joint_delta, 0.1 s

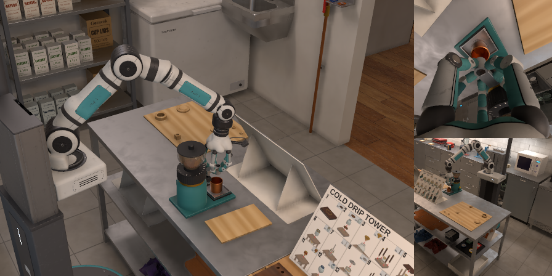R joints 27 37 91 -3 59 161, 555 -262 919, -12 1 -99, -99 10 12, 39, tips 0 -27 145, 20 -8 144, 18 21 146, -18 21 146, -19 -8 143. Torso joints 662. Base. Camera -558 -1546 2146, 54 65 -54, 77 -63 1

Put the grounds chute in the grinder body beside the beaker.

R500499503500498500485t500506498i496502498m486496495r514497496l504498499 B500500500
